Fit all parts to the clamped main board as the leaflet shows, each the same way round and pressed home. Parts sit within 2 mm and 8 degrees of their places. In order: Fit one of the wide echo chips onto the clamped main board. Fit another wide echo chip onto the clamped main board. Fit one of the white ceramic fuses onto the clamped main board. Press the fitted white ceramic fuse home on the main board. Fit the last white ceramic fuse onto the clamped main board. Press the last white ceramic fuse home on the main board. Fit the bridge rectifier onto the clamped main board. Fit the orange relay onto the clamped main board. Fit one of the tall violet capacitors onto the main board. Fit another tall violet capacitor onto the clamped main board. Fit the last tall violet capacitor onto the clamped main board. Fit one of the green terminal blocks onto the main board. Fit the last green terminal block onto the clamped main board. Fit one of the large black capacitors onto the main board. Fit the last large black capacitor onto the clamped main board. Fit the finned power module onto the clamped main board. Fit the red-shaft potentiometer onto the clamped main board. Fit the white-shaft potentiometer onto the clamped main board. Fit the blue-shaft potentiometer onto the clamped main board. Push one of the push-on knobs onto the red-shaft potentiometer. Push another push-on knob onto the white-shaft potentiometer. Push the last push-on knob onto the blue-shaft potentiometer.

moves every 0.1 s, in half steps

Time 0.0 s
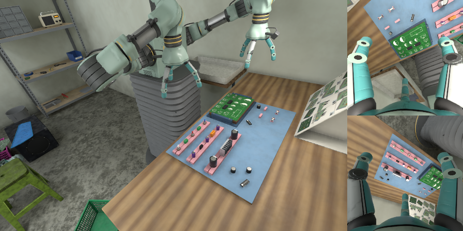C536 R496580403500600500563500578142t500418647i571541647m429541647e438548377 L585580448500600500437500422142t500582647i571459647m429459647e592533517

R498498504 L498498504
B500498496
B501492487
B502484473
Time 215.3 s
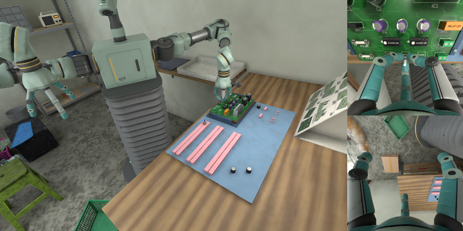C536 R384580384500600500596500527142t500418647i571541647m429541647e320548396 L557643467501600500481500402010t500512646i511494646m487493646e564561534

hold
hold
L497498501
hold
hold
L497496501
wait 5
L499502502500500496500
L499506502497500492500
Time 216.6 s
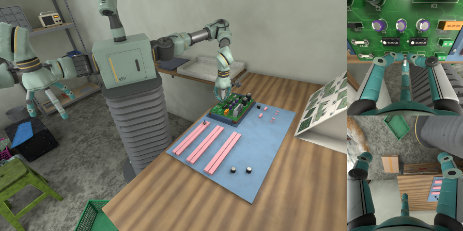C536 R384580384500600500596500527142t500418647i571541647m429541647e320548396 L557642467501600500481500402010t500512646i511494646m487493646e564561534

L497508501497500492500
L497506501
L497506501
L497508501
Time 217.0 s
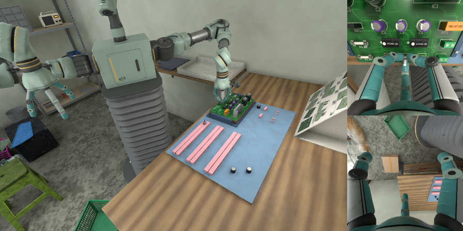C536 R384580384500600500596500527142t500418647i571541647m429541647e320548396 L557644467504600499481499402010t500512646i511494646m487493646e564561533

hold
hold
hold
L497504501m520510488
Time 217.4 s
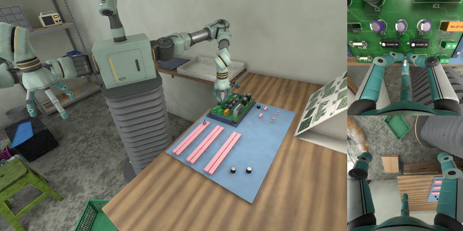C536 R384580384500600500596500527142t500418647i571541647m429541647e320548396 L557645467505600499481500402010t500512646i511494646m488493646e564561533

L497510501
L497516501
L497520501
hold
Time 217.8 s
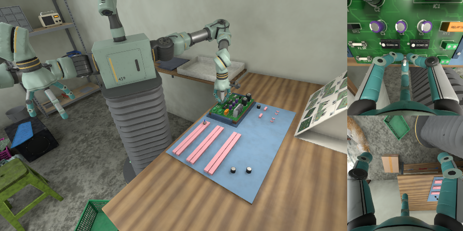C536 R383580384500600500596500527142t500418647i571541647m429541647e320548396 L557646467505600498481499402010t500512646i511493646m488493646e564561533

hold
hold
L499512502t500489494i485509491m514509491
L499506502t500496499i495503498m505503498
L499502502t500501500i501500500m499500500
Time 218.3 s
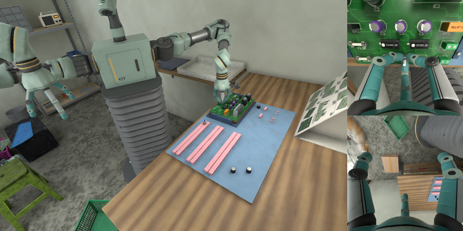C536 R383580384500600500596500527142t500418647i571541647m429541647e320548396 L557646467505600498481499402010t500512646i511493645m488492646e564562533

L499500502t500502500i502499500m498499500
L498498504t500504500i503499500m498499500
L498496504t500505500i503498500m497498500
L498486504t500508501i505497501m494497501
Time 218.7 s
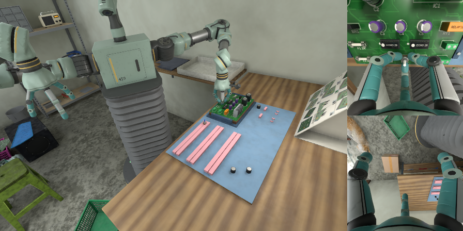C536 R384580384500600500596500527142t500418647i571541647m429541647e320548396 L557646467505600499481500402017t500516646i514492646m486491646e564561533

L496472500t500505501m494497501e498504506
L489450489m497499501
L478434474500500500500t500501500
L454434444501500503500m501501500
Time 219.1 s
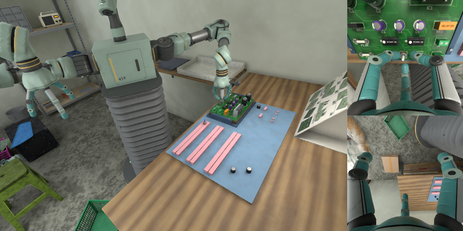C536 R384580384500600500596500527142t500418647i571541647m429541647e320548396 L555639466505600498481499402027t500521647i518489646m481489647e564562533

L430444417
L409464394
L401480384501500503500
L401492384502500505500
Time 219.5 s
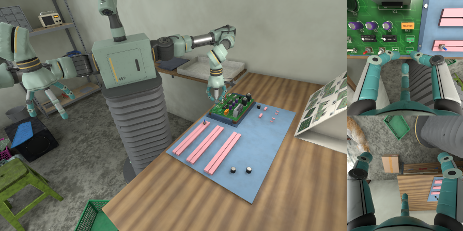C536 R384580384500600500596500527142t500418647i571541647m429541647e320548396 L543632450503600499481500402027t500522647i518489646m481489647e571569514

L405498390
L414504402500500504500
L428512417e491536363
L451526445499500502500
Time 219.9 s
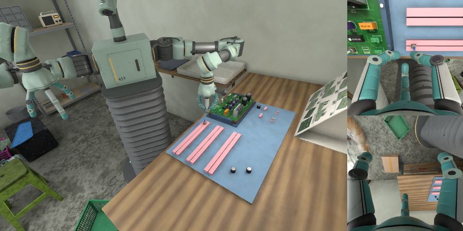C536 R384580384500600500596500527142t500418647i571541647m429541647e320548396 L528633433501600500481500402027t500522647i518489646m482489647e573577487

L473538472
L489538491
L496528498
L499516502
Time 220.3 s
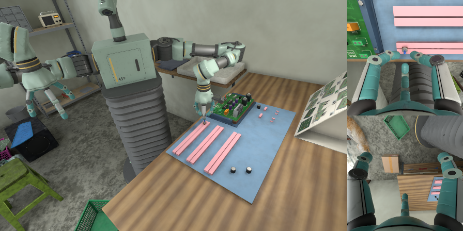C536 R384580384500600500596500527142t500418647i571541647m429541647e320548396 L525639429500600500481500402027t500522647i518489646m482489647e572581481

L499508502
hold
hold
hold
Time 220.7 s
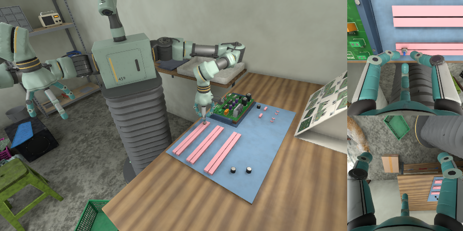C536 R384580384500600500596500527142t500418647i571541647m429541647e320548396 L525640429500600500481500402027t500522647i518489646m482489647e572581481

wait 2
L501508503
L501520503
L501536503
L501544503
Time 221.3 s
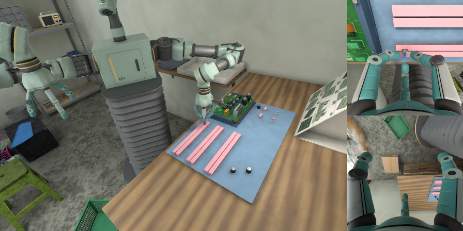C536 R384580384500600500596500527142t500418647i571541647m429541647e320548396 L525643429500600500481500402027t500522647i518489646m482489647e572582482

L501540503
L500528500
L499516502
hold
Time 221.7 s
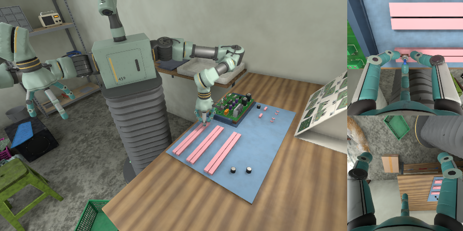C536 R384580384500600500596500527142t500418647i571541647m429541647e320548396 L525649429500600500481500402027t500522647i518489646m482489647e571585482

hold
L499498502
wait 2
Lt500495500i496503500m504502500
hold
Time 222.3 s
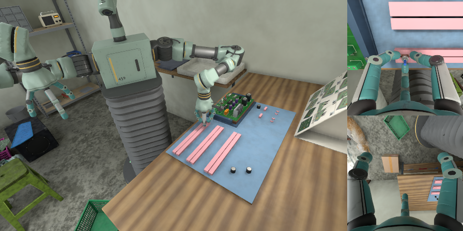C536 R384580384500600500596500527142t500418647i571541647m429541647e320548396 L525650429500600500481500402022t500519647i517490647m483490647e571585482

Lt500495500i496503500m504503500
Lt500495500i496502500m504503500
Lt500495500i496502500m504503500
Lt500495500i496502500m505502500
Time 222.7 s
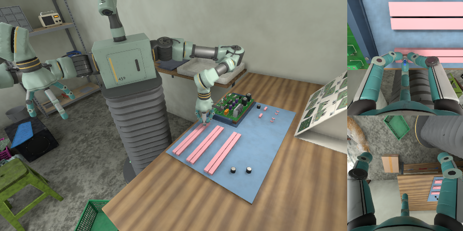C536 R384580384500600500596500527142t500418647i571541647m429541647e320548396 L525650429500600500481500402013t500514647i513493647m487493647e571585482

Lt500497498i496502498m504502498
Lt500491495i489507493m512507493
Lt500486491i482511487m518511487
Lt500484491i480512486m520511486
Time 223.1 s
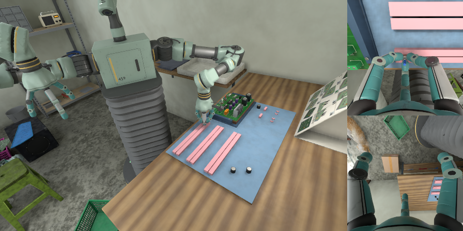C536 R384580384500600500596500527142t500418647i571541647m429541647e320548396 L525650429500600500481500402010t500512646i512493646m488494646e571585482

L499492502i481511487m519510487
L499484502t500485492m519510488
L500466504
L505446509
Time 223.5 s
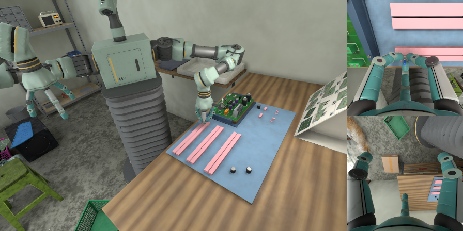C536 R384580384500600500596500527142t500418647i571541647m429541647e320548396 L525647430500600500481500402010t500512646i512493646m489494646e572584482

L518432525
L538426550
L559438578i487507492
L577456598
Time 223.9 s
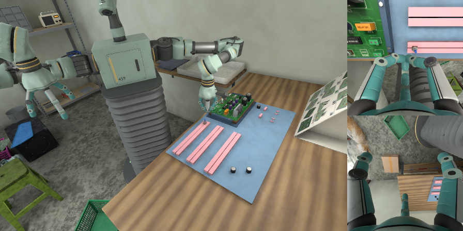C536 R384580384500600500596500527142t500418647i571541647m429541647e320548396 L532636438500600500481500402000t500507643i506497643m494497643e573577492

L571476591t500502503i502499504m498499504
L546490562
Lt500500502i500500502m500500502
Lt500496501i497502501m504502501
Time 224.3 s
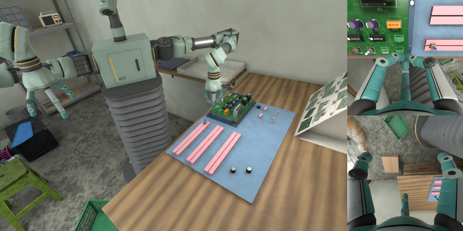C536 R384580384500600500596500527142t500418647i571541647m429541647e320548396 L540634447500600500481500402001t500509647i507496647m492496647e572571509

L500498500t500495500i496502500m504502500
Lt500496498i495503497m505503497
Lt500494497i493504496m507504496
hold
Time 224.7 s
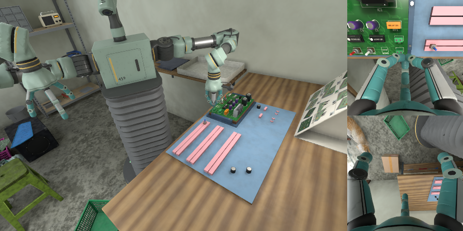C536 R384580384500600500596500527142t500418647i571541647m429541647e320548396 L540634447500600500481500402000t500507647i506496647m493496647e572570510

L496494498t500497499i496502498m504502498
L492490493t500505499i504498499m496498499
L479486476t500513499i511494499m490494499
L466486460t500513500i512494500m489493500
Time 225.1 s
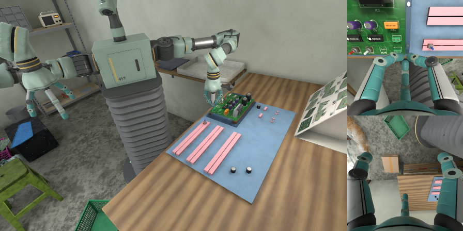C536 R384580384500600500596500527142t500418647i571541647m429541647e320548396 L538633445500600500481500402013t500516646i512493646m488493646e572571508

L450490443t500509500
L440496430m495497500
L438506429
L446516437i500499500
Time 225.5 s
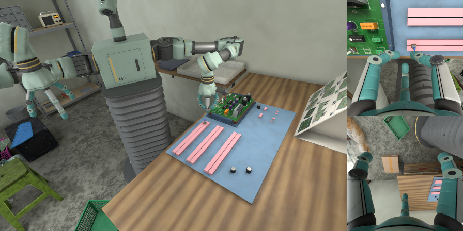C536 R384580384500600500596500527142t500418647i571541647m429541647e320548396 L529633434500600500481500402027t500521646i519490647m482489646e573577491

L462528456
L479538478
L491536494
L497528501
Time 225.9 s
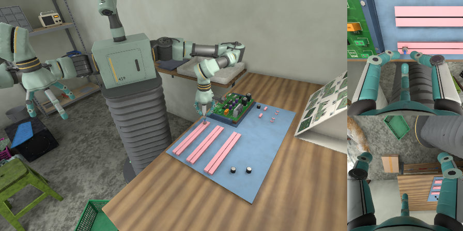C536 R384580384500600500596500527142t500418647i571541647m429541647e320548396 L526639430500600500481500402027t500521646i518489647m481489646e572581482

L499516502
hold
hold
hold
L499498502
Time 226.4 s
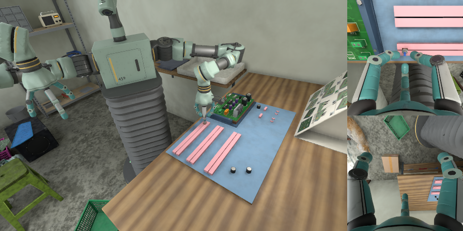C536 R384580384500600500596500527142t500418647i571541647m429541647e320548396 L526641430500600500481500402027t500521646i518489647m481489646e572582482

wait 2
R499498502 L499508502
L499520502
L498536504
L498544504
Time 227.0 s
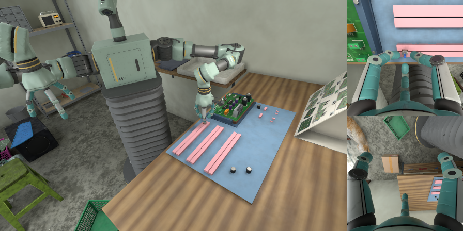C536 R384580384500600500596500527142t500418647i571541647m429541647e320548396 L526644430500600500481500402027t500521646i518489647m481489646e572583483

L498540504500502500500
L499530502
L499516502
hold
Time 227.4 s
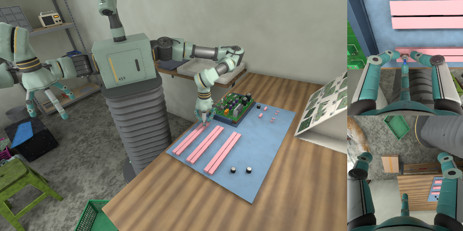C536 R384580384500600500596500527142t500418647i571541647m429541647e320548396 L525650430500600500480500402027t500521646i518489647m481489646e571586483

hold
hold
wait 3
Lt500495500i495503500m504502500
L501498503
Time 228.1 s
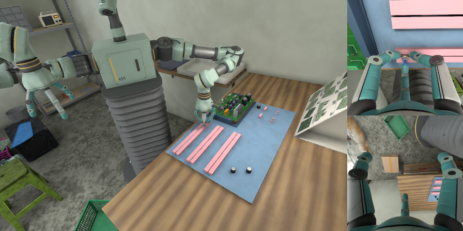C536 R384580384500600500596500527142t500418647i571541647m429541647e320548396 L525650430500600500480500402023t500519647i516490647m483490646e571586483

L502500501t500495500i495503500m504502500
Lt500495500i495503499m504503500
Lt500495500i495503500m504503500
Lt500499500m504503500
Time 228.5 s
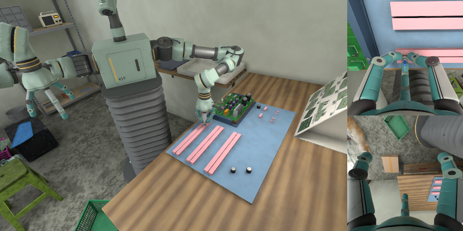C536 R384580384500600500596500527142t500418647i571541647m429541647e320548396 L526650430500600500480500402014t500514647i513492647m487492647e571586483

Lt500499499i499502499m501501499
Lt500493497i492506495m507504496
Lt500492496i491506494m508504495
Lt500492496i490506494m509505495
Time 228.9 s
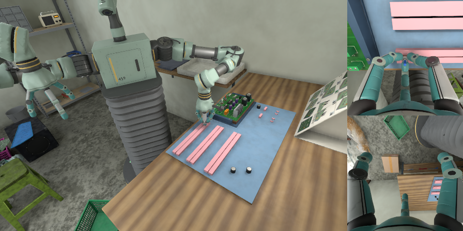C536 R384580384500600500596500527142t500418647i571541647m429541647e320548396 L526650430500600500480500402011t500513646i512492646m488493646e571586483

Lt500492496i490507494m509505495
Lt500491496i489508494m510506495
L497494503t500490496i488509493m511506494
L498486504t500489495i487509492m512507493
L500468504i486509492m513507493
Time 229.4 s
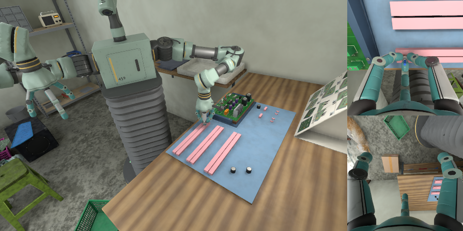C536 R384580384500600500596500527142t500418647i571541647m429541647e320548396 L526650430500600500480500402011t500513646i512493646m489493646e571586483

L503446508t500488493i485510490m514508492
L517430522t500487493i484511490
L537424547t500486493i483511489m515509491
L560436576t500489495i486510492m512507494
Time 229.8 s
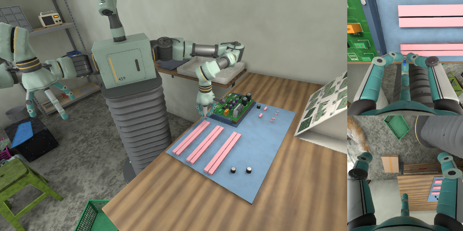C536 R384580384500600500596500527142t500418647i571541647m429541647e320548396 L528640433500600500480500402010t500513646i511493646m489494646e573581487

L575456597
L582476605m512507493
L581490604
L573502592
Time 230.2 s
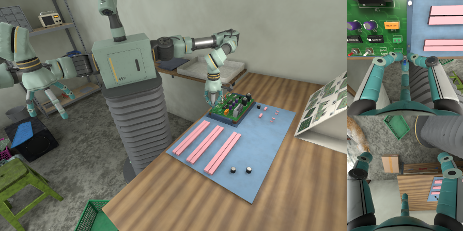C536 R384580384500600500596500527142t500418647i571541647m429541647e320548396 L541635449500600500480500402010t500513646i511493647m489494646e572570512

L560514576
L542526556
L523536533
L508536516
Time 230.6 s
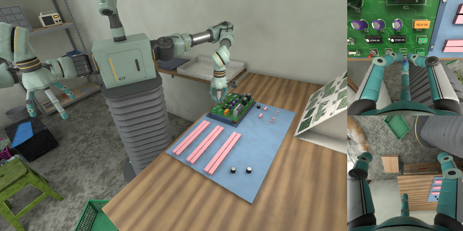C536 R384580384500600500596500527142t500418647i571541647m429541647e320548396 L549639459500600500480500402010t500513646i511493647m489494646e568563525

L502528505
L499518502
L499508502
hold
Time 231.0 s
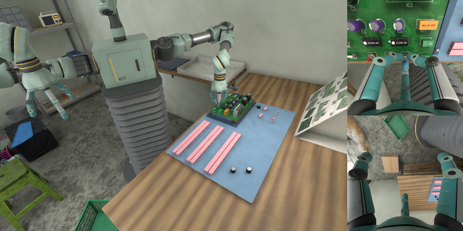C536 R384580384500600500596500527142t500418647i571541647m429541647e320548396 L550643459500600500480500402010t500513646i511493647m489494646e568564524

hold
hold
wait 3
L496500500499494493500
L496502500495490487500
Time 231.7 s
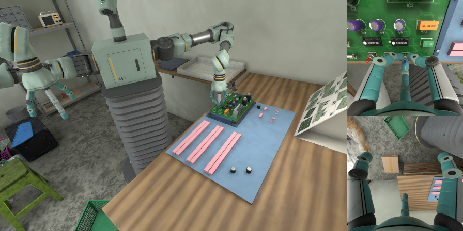C536 R384580384500600500596500527142t500418647i571541647m429541647e320548396 L550643459502600500482500402010t500513646i511493647m489494646e568564524

L495504502495490487500
L495504502
L497504501
L497504501
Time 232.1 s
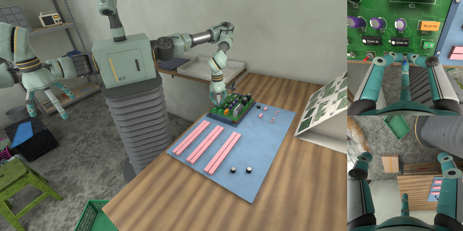C536 R384580384500600500596500527142t500418647i571541647m429541647e320548396 L549644459506600498485499401010t500513646i511493647m489494646e568564524

L499506502t500488494i487511491
L499508502
hold
hold
Lt500487493i485511490m513508493
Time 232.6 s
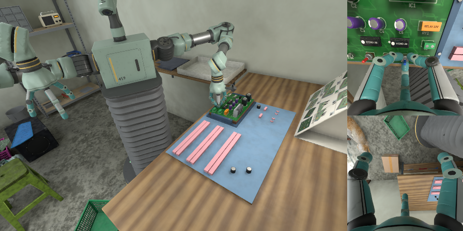C536 R384580384500600500596500527142t500418647i571541647m429541647e320548396 L549645459507600498485499401010t500513646i512493646m489494646e568564523

Lt500485492i483512488m515509491
Lt500484491i481514486m517510489
hold
L499504502
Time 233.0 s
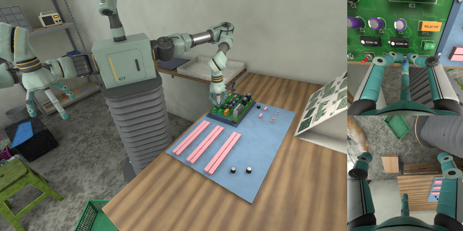C536 R384580384500600500596500527142t500418647i571541647m429541647e320548396 L549645459507600498485499401010t500513646i511493646m489494646e568564523

L499510502
L499514502
L499518502
L497520501
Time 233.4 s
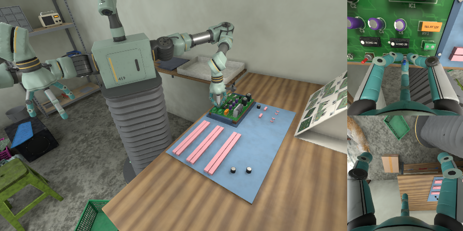C536 R383580384500600500596500527142t500418647i571541647m429541647e320548396 L549646459507600497485498401009t500512646i511493646m490494645e568564523

Li481511488m517511489
L499520502
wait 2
L498512504t500489494i485509491m513508492
L498506504t500496499i495503498m505503498
